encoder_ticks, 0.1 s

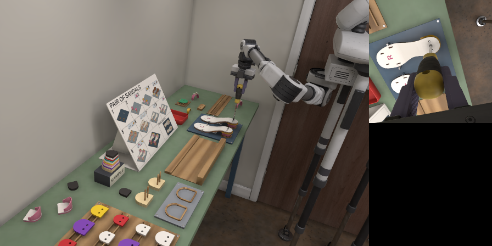R joints -72 103 69 124 -113 -99 40, 602 44 221, 0 0 -100, -99 11 0, 31. Torso joints 600. Base. Camera 373 1486 761, 29 -83 -47, -92 -38 11
1231,3222,2837,3459,765,921,2499,31,600,0,0,2048

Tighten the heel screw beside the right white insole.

1235,3216,2837,3459,770,917,2832,22,600,0,0,2048
